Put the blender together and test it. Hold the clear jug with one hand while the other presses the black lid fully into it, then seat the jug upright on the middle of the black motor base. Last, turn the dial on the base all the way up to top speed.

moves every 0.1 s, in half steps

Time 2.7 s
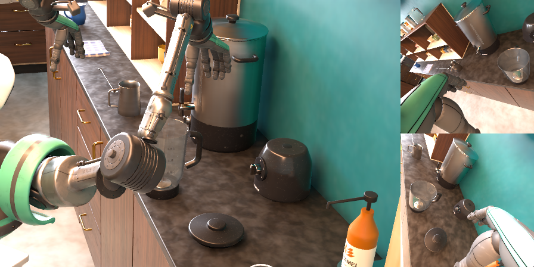C526 R508635597500600500543500590096t515488623i521606624m504606625r487607622l472604602e478649524 L424648654500600501457501410096t515512623i521394624m504394625r487393622l472396602e335627655

hold
Lt500501499i500498499
Lt500508497i500491496m500495498r500498499
Lt499515492i500484491m500490494r500492495l499495497
Lt501520487i500478485m500481487r500485490l499489492
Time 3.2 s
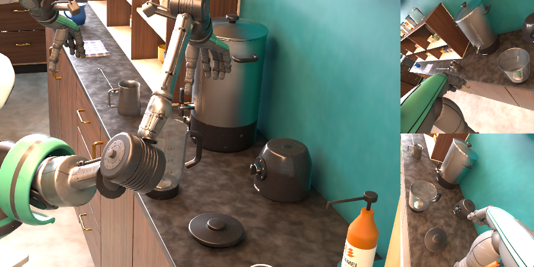C526 R508635597500600500543500590096t515488623i521606624m504606625r487607622l472604602e478649524 L424648654500600501457501410096t515519620i521389622m504389623r487391620l472395602e335627655

Lt502518486m500481486r500483488l498482484
Lt499510491i500489489l499486487
Lt499504495m500493494r500492494
Lr500494495l499496495
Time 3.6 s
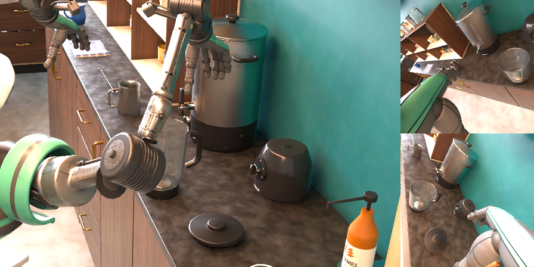C526 R508635597500600500543500590096t515488623i521606624m504606625r487607622l472604602e478649524 L424648654500600501457501410096t515536607i521371608m504371609r487374608l470378587e335627655

Ll499497496
hold
Ri501500500r500489501l500498501 Lr500499499
Ri502500500m501500500r500458494l502476507
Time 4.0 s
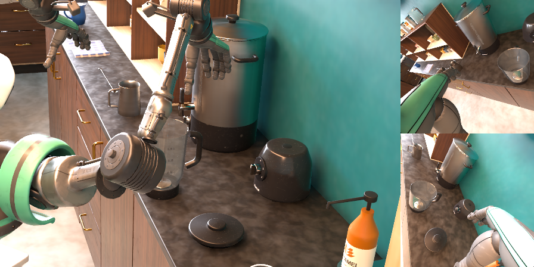C526 R508635597500600500543500590096t515488623i521606624m504606625r487605622l472604602e478649524 L424648654500600501457501410096t515536606i521370607m504370608r487370605l470377585e335627655

Rm502500500r502436467l506446496
Rm502500500r503448447l507438468
Ri501500500r502476454l504461454
Rr501496475l502487462
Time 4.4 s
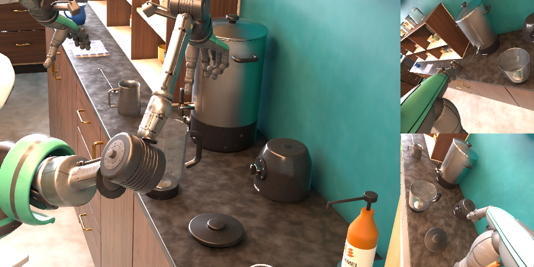C526 R508635597500600500543500590096t515488623i523606624m506606625r490540575l478538578e478649524 L424648654500600501457501410096t515536606i521370607m504370608r487369605l470376585e335627655

Rr500500493l500501484
Ri500498501r500500496l501500495
R502516505t500506501i500491501m500494500l501500497 L504508506498500495500
R507540511500504500500t500511501i500486501m500488500r500500499 L512522513492500486500
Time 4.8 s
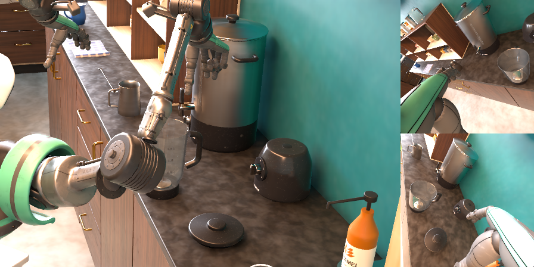C526 R508636598500600500543500590096t515489623i524602625m506605625r490540566l479539561e478650524 L424648654501600500457501410096t515536606i521370607m504370608r487369605l470376585e335627655

R515570518500506500500t500511501i500488500m500488500l500500499 L523540525487502478500
R519592524500508500500t500506500i500497499m500490500 L531552533485502471500
R519606528500508500500t500506500i500498500e537584499 L535560539482502468500
R518608532500508500500i500498500m500499500e524574494 L537562539481502465500
